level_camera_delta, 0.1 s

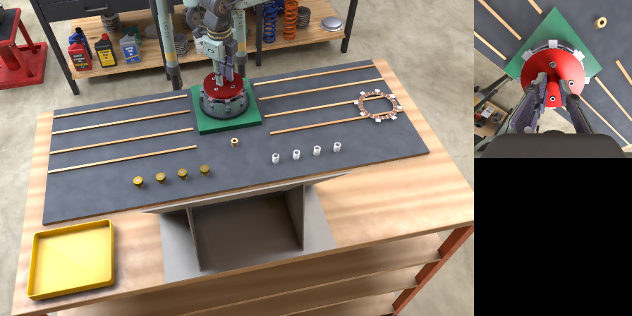R -65 788 908, 0 100 0, -55 0 -84, 21. Base. Camera 926, -2 79 61, 100 3 0

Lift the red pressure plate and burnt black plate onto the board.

R500484500500499500492 B500500500
